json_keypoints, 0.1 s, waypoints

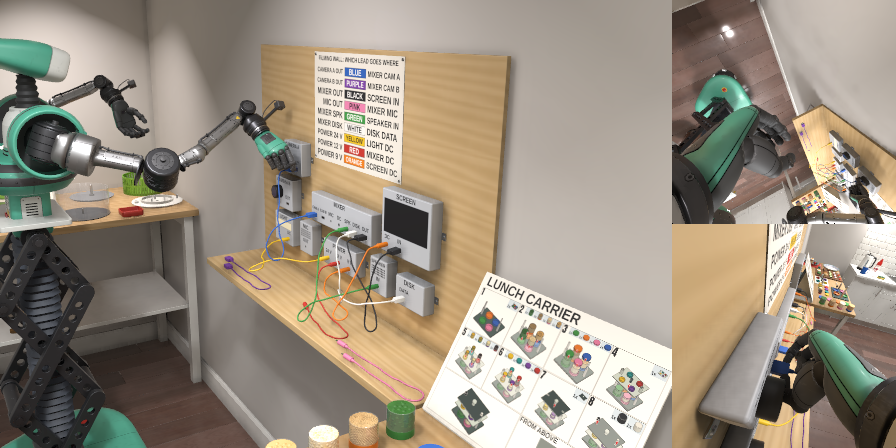R 646 -371 331, 43 -7 -90, -10 -99 3, 7, tips 13 32 107, 17 63 110, 6 46 62, -10 43 56, -22 42 51. L 401 253 410, 35 -91 -20, -10 -25 96, 20, tips 15 -29 124, 21 -64 125, 4 -65 125, -12 -65 122, -28 -67 109. Base. Camera -286 -2119 737, 51 82 -28, 85 -53 1
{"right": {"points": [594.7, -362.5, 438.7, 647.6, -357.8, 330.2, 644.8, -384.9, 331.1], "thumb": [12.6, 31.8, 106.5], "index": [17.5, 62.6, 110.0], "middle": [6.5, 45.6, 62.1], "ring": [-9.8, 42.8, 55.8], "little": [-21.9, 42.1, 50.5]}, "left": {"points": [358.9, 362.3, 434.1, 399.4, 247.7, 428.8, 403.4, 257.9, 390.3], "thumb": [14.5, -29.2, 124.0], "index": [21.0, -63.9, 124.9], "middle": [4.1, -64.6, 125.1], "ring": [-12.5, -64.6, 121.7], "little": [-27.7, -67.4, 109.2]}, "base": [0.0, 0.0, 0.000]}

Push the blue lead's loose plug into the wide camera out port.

{"right": {"points": [596.1, -365.1, 437.4, 648.4, -359.7, 329.1, 648.0, -379.7, 329.7], "thumb": [20.4, 55.7, 91.1], "index": [23.6, 35.7, 90.5], "middle": [6.5, 45.5, 62.2], "ring": [-9.9, 42.8, 55.8], "little": [-22.2, 42.1, 50.7]}, "left": {"points": [364.3, 363.0, 433.3, 404.1, 248.2, 426.8, 407.9, 258.5, 388.8], "thumb": [14.6, -29.0, 124.0], "index": [21.0, -64.0, 124.9], "little": [-27.6, -67.2, 109.2]}, "base": [0.0, 0.4, 0.000]}
